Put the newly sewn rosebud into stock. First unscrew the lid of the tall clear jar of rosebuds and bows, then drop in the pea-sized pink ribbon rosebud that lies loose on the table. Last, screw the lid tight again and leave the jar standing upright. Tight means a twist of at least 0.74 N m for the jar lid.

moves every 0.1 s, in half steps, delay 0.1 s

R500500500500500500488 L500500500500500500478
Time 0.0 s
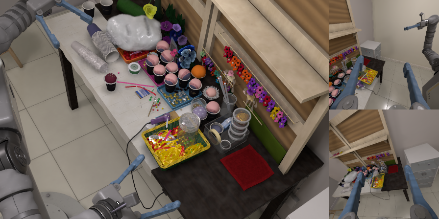C553 R511726361565536567564523426124e447783309 L442728488574530440435510425124e388769583

R502512510500498500500 L501506506504504501500
R509528527500494498500 L505514513509508504500
R517552549499490496500 L511524526517514508500
R522572569499484496500 L515534535523520511500
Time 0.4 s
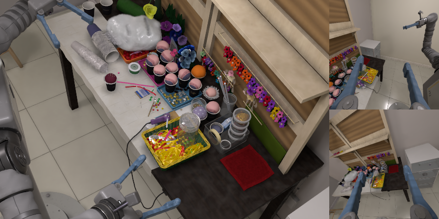C553 R512729363564536568565522428112e447785310 L442729489572533439433512427124e387770584

R525588582499482496500 L517542543528526511500
R527594588501480496500 L519546549530528513500
R529596590500480494500 L519546551533528514500
R529596590500480494500e507578550 L519546551533526514500
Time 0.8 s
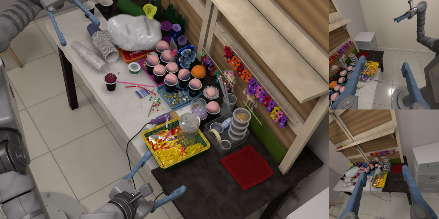C553 R516745378557534575574520435112e449797316 L446737497559549435421518441104e384771585

R527598590499480494500e505572550 L519546549533526514500
R528596592499480494500e503568551 L519548549532528512500
R527596590499480494500e500562549 L519546551534528512500
R527596590499480494500 L519546551534528512500
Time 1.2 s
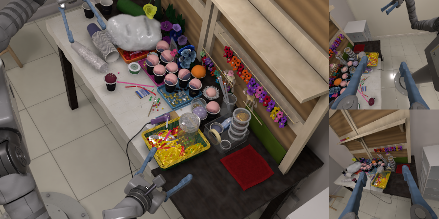C553 R522762394548533581582516445112e449811325 L449745506543566438411521460102e383766585

R527598590499480494500 L517546551535526514500
R527598590499480494500 L517546551533528514500
R529596590501480496500e503544551 L518546553532528512500
R529596590501480496500e506540554 L520544553532528512500
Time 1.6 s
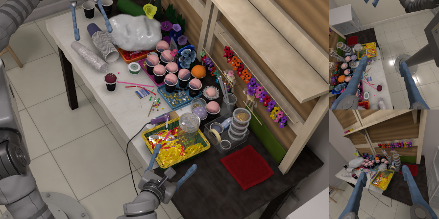C553 R527780410539532587589513456112e449820333 L452753515526580447404519481102e385759585

R529596590499480494500e508536556 L519544551532528512500
R527598588499482494500e510532553 L519544551534528512500
R527598588499482494500e512528555 L520546553534528512500
R527596588499482494500e514524556 L518544553534526512500
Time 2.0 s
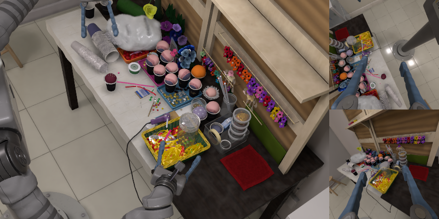C553 R532797427528531591594510467112e451827343 L456761524511591460401513502102e388751583

R529596588499480494500e519518559 L517540551530524513500
R529596590499482494500 L516536545528522511500
R527598590499482494500 L513528536523518509500
R527596590499482494500 L509522527518514506500
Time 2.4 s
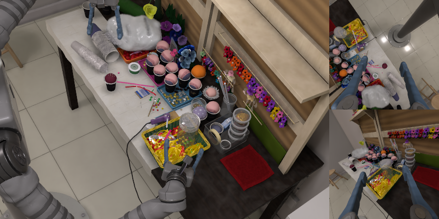C553 R538814443518530594598506479112e455830354 L459769533499597477402503518102e391742580

R527596588499482494500 L504512517511510503500
R529596588499482494500e536494577 L502506510
R525590582499482494500e537490579
R523582575499484496500
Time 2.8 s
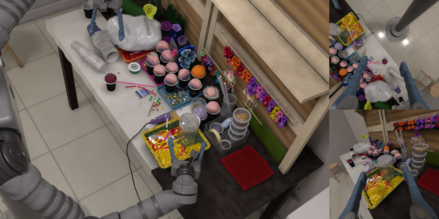C553 R543832459507530595600503491112e461830366 L460771536495598483403500524102e393739578

R519566559499488496500
R513550544497492497500
R509530527
R505514513498498499500
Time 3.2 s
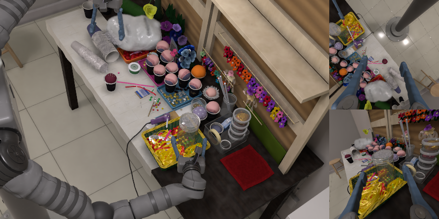C553 R546843469500530595600500500112e467827378 L460771536496598483403500524102e393739578

R503506503
hold
hold
R501506518
R499514537
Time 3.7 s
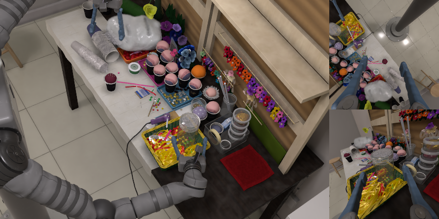C553 R546844470500531595600500500112e468826380 L460771536496598483403500524102e393739578

R498520558
R497524569
R498526571
R499524568
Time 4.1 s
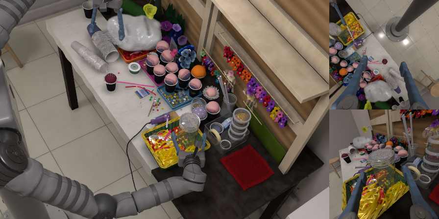C553 R546848479500531595600500500112e469826386 L460771536496598483403500524102e392739578

R497520554
R498514542
hold
R501504510
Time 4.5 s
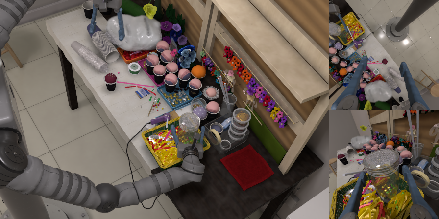C553 R546851489500531595600500500112e470824394 L460771536496598483403500524102e393739578

hold
R500500500500500500460
R500500500500500500460
R500500500500500500460
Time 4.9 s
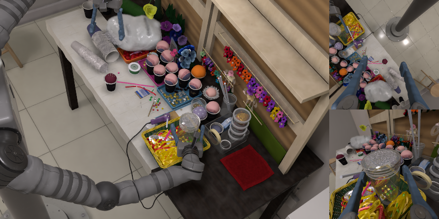C553 R546852491500531595600500500112e470824395 L460771536496598483403500524102e392739578

R500500500500500500462
hold
hold
R500496500
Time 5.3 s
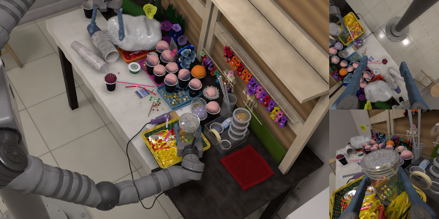C553 R546852491500531595600500500078e470824395 L460771536496598483403500524102e392739578

R500478500
R501452498e499502494
R501420498500500500490
R500398500
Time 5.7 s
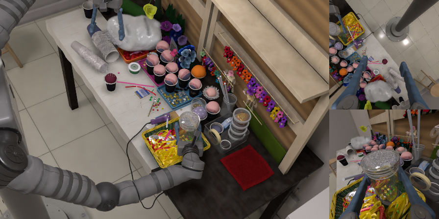C553 R546848490500531595600500500077e470824394 L460771536496598483403500524102e392739578

R500382500
R498376500 L501502498
R492374502e520476489 L501506498502506500500
R479380505e514482492 L503514495501514498500
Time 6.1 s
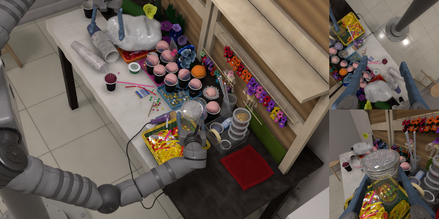C553 R546829490500532595600500500077e472821391 L460771536496598483403500524102e393739578

R452396512e500502492 L505522495503526497500
R422420518 L506530492503534495500
R397454524 L510534489505538495500
R385478527 L510536489507540494500
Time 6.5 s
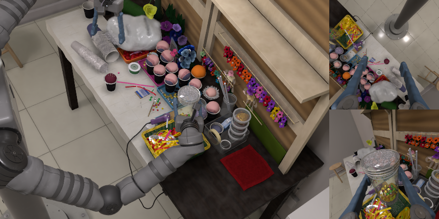C553 R539810492500532595600500500077e473821389 L461774535495599485407501537102e394740578

R377498529e445558494 L510534489507542494500
R377508529e440558499 L512534489505542495500
R379524529 L512532489505542495500
R387542527 L515534486505540497500
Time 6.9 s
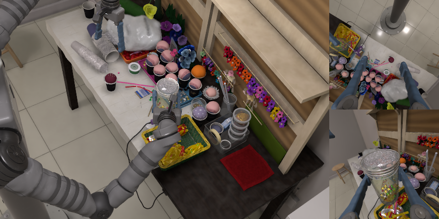C553 R517807497501531595600500499077e464830388 L463781533496599490420503559102e395741577

R399564524 L525538477507540494500
R414580520 L537546468505540495500
R432586516e424548493 L556552453505538495500
R449580511 L571554440505536497500
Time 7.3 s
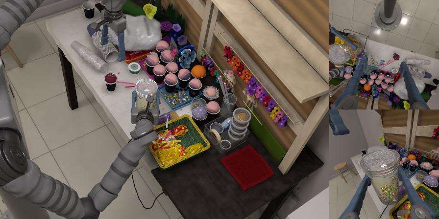C553 R499817502500531595600500500077e452840386 L467788529497600494437502578102e400742575

R465564509 L580552432505534495500e583522446
R479548505 L581550430505532495500e580524442
R488528503 L573546438503530495500
L565538446503526495500
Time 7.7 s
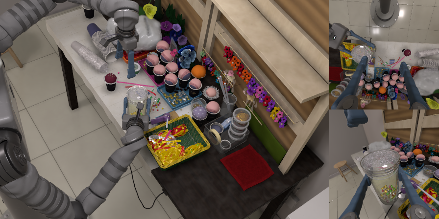C553 R491830504500531595600500500077e442846385 L480797518498600498456501590102e414746566

L549530458503520495500
L534520471501514496500
L519512485
hold
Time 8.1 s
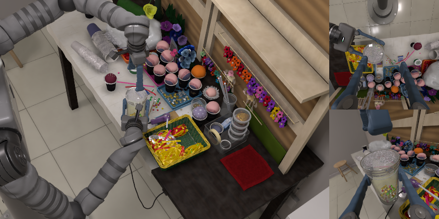C553 R491831504500531595600500500077e441846385 L490803510499600500469500595102e423748558

hold
hold
L500506485
L500514469
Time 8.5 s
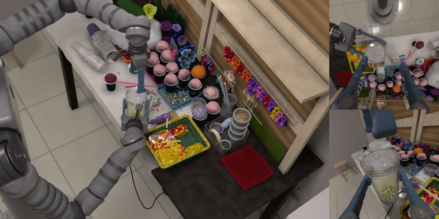C553 R491831504500531595600500500077e441846385 L491804509500600499469501595102e423748557

L501526454
L502536450
L501544463
L498548478
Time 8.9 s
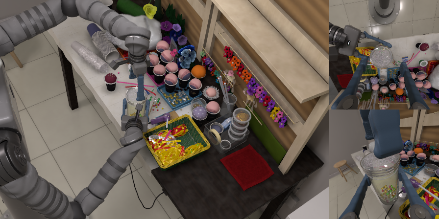C553 R491831504500531595600500500077e441846385 L491809501500600500469500595102e426751555

L499544494500500500500
L500536500e502528501
hold
L500508500
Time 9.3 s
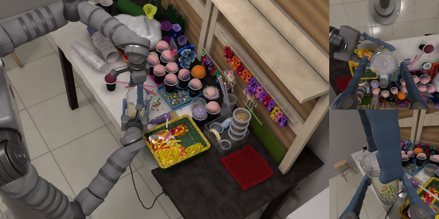C553 R491831504500531595600500500077e441846385 L491816500500600500469500595102e427756554

hold
L500500500500500500474
hold
hold
hold
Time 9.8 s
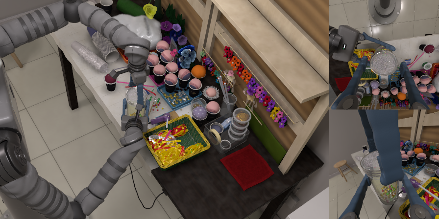C553 R491831504500531595600500500077e441846385 L491816500500600500469500595102e427757554

hold
hold
L500500500500498500500
L500500500500482500492
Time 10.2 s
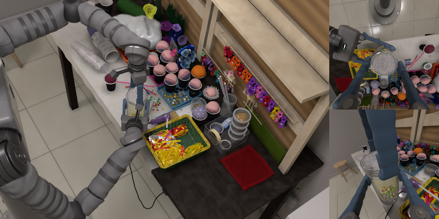C553 R491831504500531595600500500077e441846385 L491816500500600500469500595082e427757554

L500500500500462500500
L500500500500434500500
L500500500500410500500e502524500
L500500500500390500500e503530497
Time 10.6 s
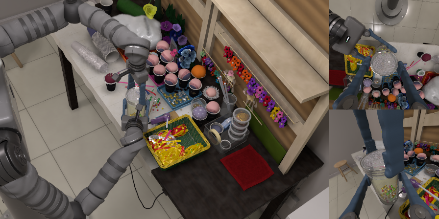C553 R491831504500531595600500500077e441846385 L491816500500600500445500583082e427758554

L500500500500378500500e503534497
L500500500500370500500e503532495
L500500500500368500500e503534495
L500500500500368500500e503534495
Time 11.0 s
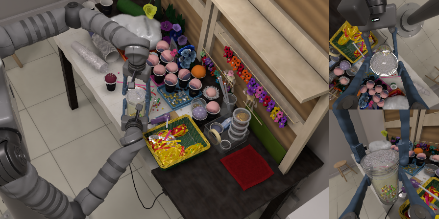C553 R491831504500531595600500500077e441846385 L491816500500600500403500523082e428763553

L500500500500368500500e503524495
L500500500500368500500e501514498
L500500500500368500500e501504498
L500500500500368500500e500498500
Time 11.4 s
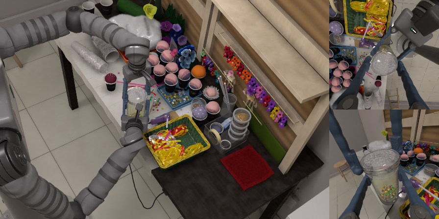C553 R491831504500531595600500500077e441846385 L491816500500600500417500444082e428768553

L500500500500368500500
L500500500500368500500e500500500
L500500500500368500500e500496500
L500500500500368500500e500492500
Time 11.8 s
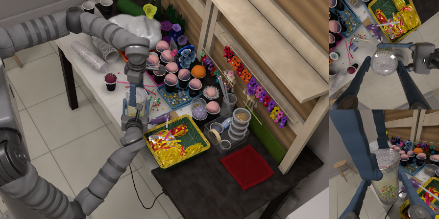C553 R491831504500531595600500500077e441846385 L491816500500600500485500401082e428769552

L500500500500366500500e500498500
L500500500500366500500e502500500
L500500500500368500500e501500498
L500500500500368500500e501500498
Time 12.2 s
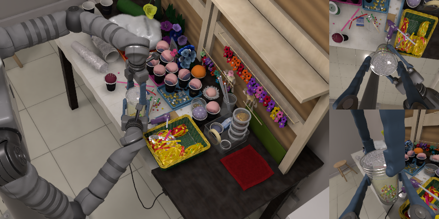C553 R491831504500531595600500500077e441846385 L491816500500600500562500422082e428768553

L500500500500368500500e501500498
L500500500500368500500e500496500
L500500500500368500500e501500498
L500500502500366500500e501502498
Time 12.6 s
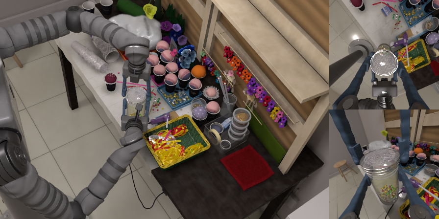C553 R491831504500531595600500500077e441846385 L491816500500600500600500492082e428768553

L500500502500372500500e500500500
L500500500500394500500
L500500500500424500500
L500502500500452500500
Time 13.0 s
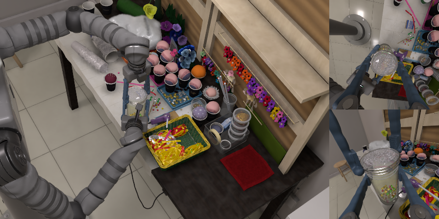C553 R491831504500531595600500500077e441846385 L491816500500600500579500561082e428768553

L500502500500472500500
L500500500500486500500
L500500500
hold
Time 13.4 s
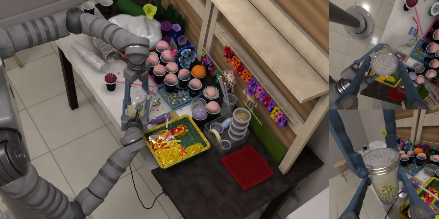C553 R491831504500531595600500500077e441846385 L491816500500600500567500574082e428769552

hold
L500496500
L500492500
L500484500
L500478502
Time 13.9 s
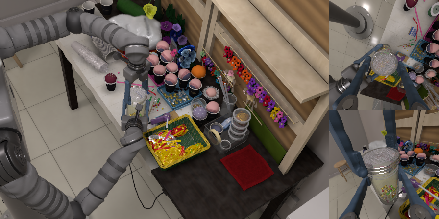C553 R491831504500531595600500500077e441846385 L491815500500600500567500574082e428769552

L496466509
L491458523500504500500
L480466553500516500500
L468482585500530502500
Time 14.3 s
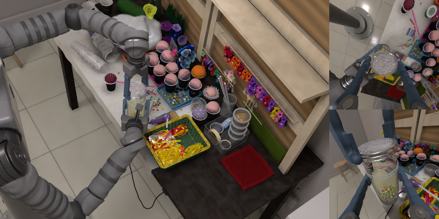C553 R491831504500531595600500500077e441846385 L490809502501600500568500573082e428765553

L460496609500540502500
L456504619500544502500
L457514612500546500500
L460524603500544500500
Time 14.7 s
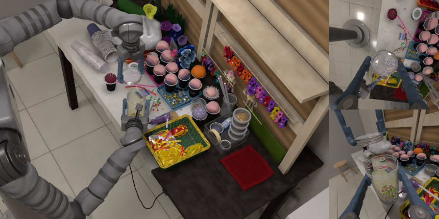C553 R491831504500531595600500500077e441846385 L483808521500600500584500554082e417762565

L470546582500544500500
L479568561500544502500
L487594536502546501500
L492612518502544500500
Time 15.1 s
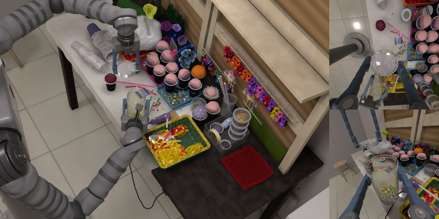C553 R491831504500531595600500500077e441846385 L478817535500600499596501529082e406764574

L497624505502544500500
L500628502500544500500
L500630500500544500500
L500630500500544498500
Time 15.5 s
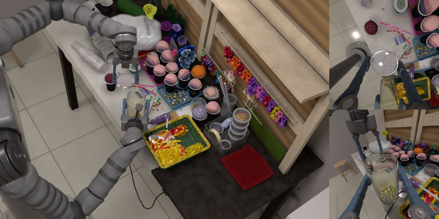C553 R491831504500531595600500500077e441846385 L477839537499600500600501501082e404773575

L500630498500544498500
L500626498500544498500
L500614500500540498500
L500598500500534498500
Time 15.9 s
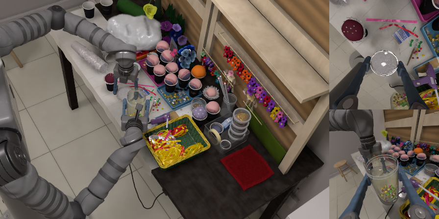C553 R491831504500531595600500500077e441846385 L477862536499600500596501474082e403784573

L500576500500524498500
L500556500500516500500
L500538500
L500530500502504500500
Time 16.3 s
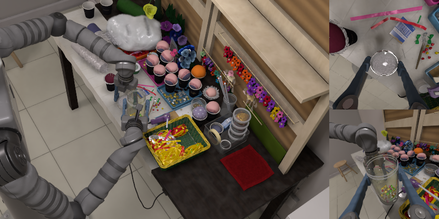C553 R491831504500531595600500500077e441846385 L477876537499600500592501460082e404791570

L500518500
hold
hold
L500500500
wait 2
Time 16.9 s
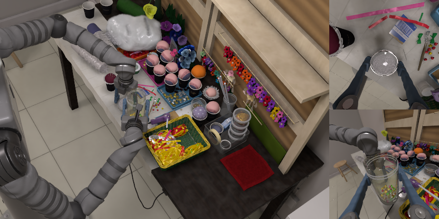C553 R491831504500531595600500500077e441846385 L478878536500600500591500459082e404793570

hold
L500500500500500500516
hold
hold
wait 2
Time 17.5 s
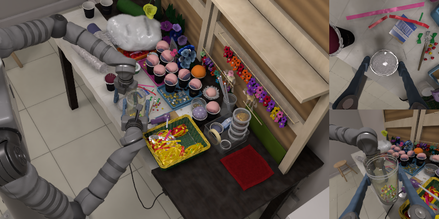C553 R491831504500531595600500500077e441846385 L478878536500600500591500459099e404793570

L500484502
L499462502
L503438505500506498500
L506426509499516496500
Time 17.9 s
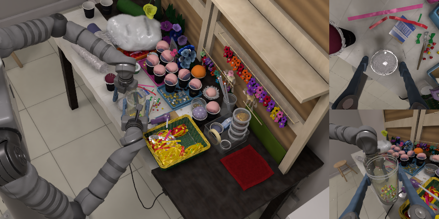C553 R491831504500531595600500500077e441846385 L478876537500600500591500459098e404791570

L514426515500528494500
L517432518502536491500
L520440522502542491500
L519444526502544491460
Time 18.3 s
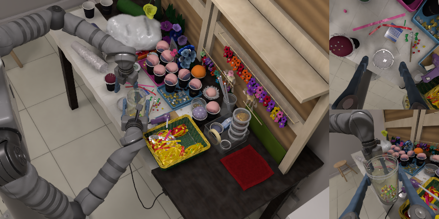C553 R491831504500531595600500500077e441846385 L479863539504600501584497446098e402784574

L514452531502544491460
L509458537501544489460
L505466542501544489460
L500472549503544489460
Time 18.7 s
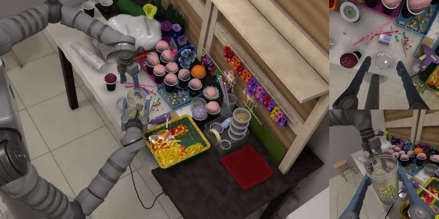C553 R491831504500531595600500500077e441846385 L482854544510600500566493425069e400778577

L494480555503544489468
L491486560501542489500
L487490563501542489500
L487492563501544489500
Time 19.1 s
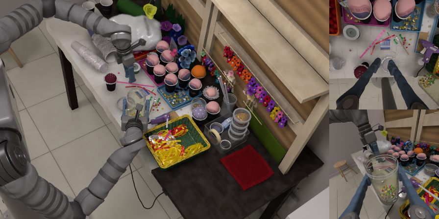C553 R491831504500531595600500500077e441846385 L482849553516599498542491410024e392775581

L487494561504544491500
L486496559504544491500
L486500557501544489500
L481504556501544489500
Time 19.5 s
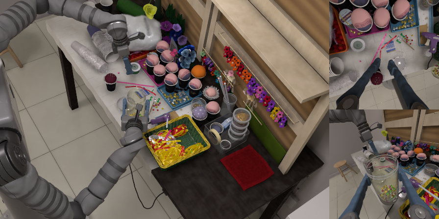C553 R491831504500531595600500500077e441846385 L480848565521598494516490402024e385774584

L480512551501544489500
L481518546503544489500
L478524543503544489500
L475530539503542489500
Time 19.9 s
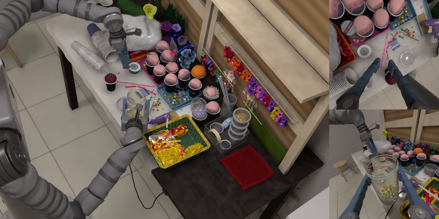C553 R491831504500531595600500500077e441846385 L476850574525596488488491401024e378774586

L474536536501542489500
L473540532501544489500
L473546530504544491500
L470550526504544491500
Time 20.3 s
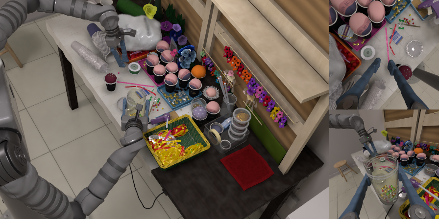C553 R491831504500531595600500500077e441846385 L472856581527594482462494408024e372777587

L473548523504540491500
L474542521502536491500
L482532517502528493500
L484524510501520496500
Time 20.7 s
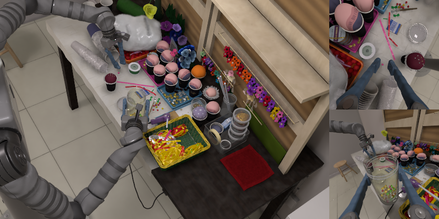C553 R491831504500531595600500500077e441846385 L467864585528593477439498421024e370780587

L491514506500512498500
hold
hold
hold
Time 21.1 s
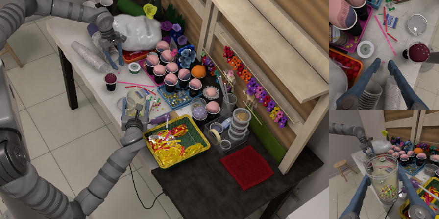C553 R491831504500531595600500500077e441846385 L465867587527593474432500427024e369781587

L503518495500500500495
L506534490
L507544488
L508540492
